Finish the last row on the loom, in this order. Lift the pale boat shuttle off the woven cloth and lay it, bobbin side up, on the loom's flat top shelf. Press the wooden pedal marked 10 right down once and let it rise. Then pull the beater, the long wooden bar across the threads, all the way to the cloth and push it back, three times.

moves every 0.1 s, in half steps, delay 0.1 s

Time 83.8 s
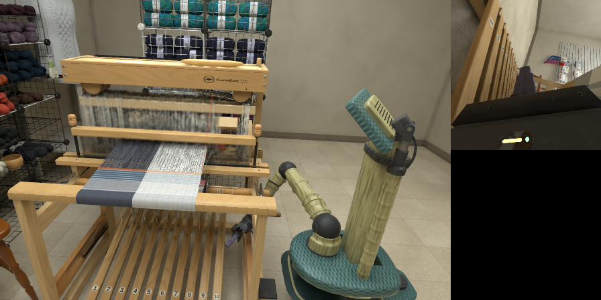C523 R512748525436523427516411458000e593673591

R496512499526496517500
R495512502526496517500
R494512506528496518500
R493512508528496516500
R494512511526498516500
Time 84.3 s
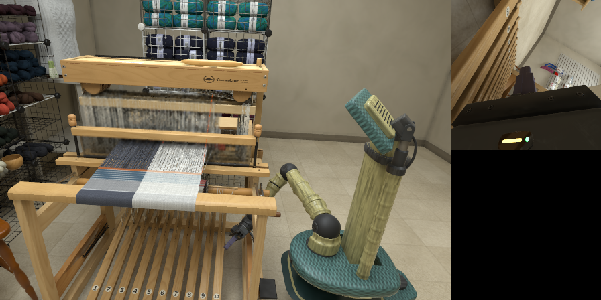C523 R510752526435530431532428438000e595676593

R495514515528498516500
R493514519529498514500
R493512521529500514500
R494512523529500514500
R493512527530500512500
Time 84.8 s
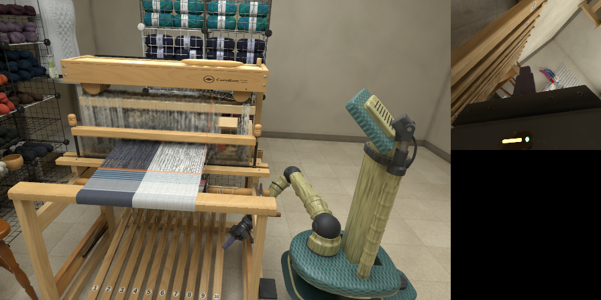C523 R508755531431539439542453422000e601682595

R490514528530500512500
R490514528530500512500
R491516531530502511500
R491516533531502509500
R489514537531502509500
